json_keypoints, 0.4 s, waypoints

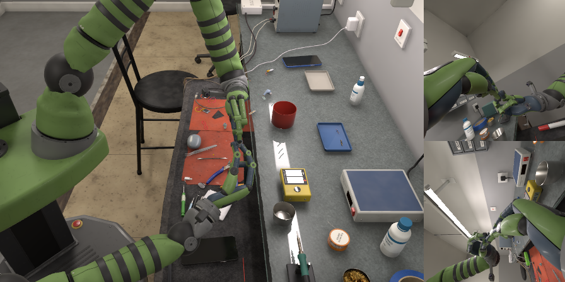R 481 428 255, -52 64 57, 65 73 -22, 0, tips 17 34 146, 16 54 144, 6 34 75. L 470 446 267, 66 -56 -50, -38 32 -87, 0, tips 17 -37 146, 15 -55 143, 7 -34 77. Camera 909 -84 895, -52 52 -68, 71 71 0
{"right": {"points": [543.8, 352.2, 186.9, 474.5, 421.2, 257.1, 487.4, 435.8, 252.6], "thumb": [17.3, 34.0, 146.1], "index": [15.6, 54.3, 143.5], "middle": [6.2, 33.7, 75.4]}, "left": {"points": [390.8, 513.6, 326.5, 466.3, 449.2, 258.2, 474.0, 442.9, 275.6], "thumb": [16.6, -37.1, 145.6], "index": [15.1, -55.4, 143.3], "middle": [6.6, -34.0, 77.5]}}

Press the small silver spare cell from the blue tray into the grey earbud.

{"right": {"points": [544.1, 352.8, 188.4, 473.8, 422.5, 257.1, 486.8, 437.0, 252.7], "thumb": [15.5, 35.9, 146.0], "index": [15.9, 52.2, 142.8], "middle": [6.8, 34.0, 75.0]}, "left": {"points": [390.5, 513.3, 326.4, 465.8, 449.6, 257.2, 473.5, 443.1, 274.5], "thumb": [16.5, -47.9, 144.7], "index": [16.2, -46.2, 139.9], "middle": [6.8, -34.0, 74.7]}}
